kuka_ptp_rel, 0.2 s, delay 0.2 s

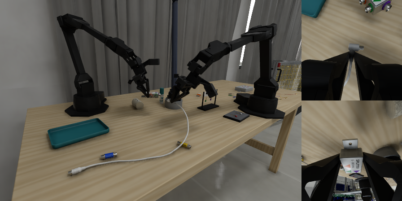R joints 70 -15 133 13 37 -26, 145 -145 113, 1 46 -89, -100 5 1, 35. L joints 62 24 83 27 52 105, 244 -42 111, -15 -49 -86, -84 53 -16, 8. Camera 837 -145 294, -96 2 -29, 1 100 2

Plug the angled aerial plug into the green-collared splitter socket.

R: PTP_REL {A1 -0.82, A2 1.43, A3 -1.53, A4 0.70, A5 0.38, A6 -1.30}
R: GRIP(30.6)
L: PTP_REL {A1 0.14, A2 0.00, A3 1.25, A4 3.96, A5 -4.19, A6 6.50}
L: GRIP(3.4)
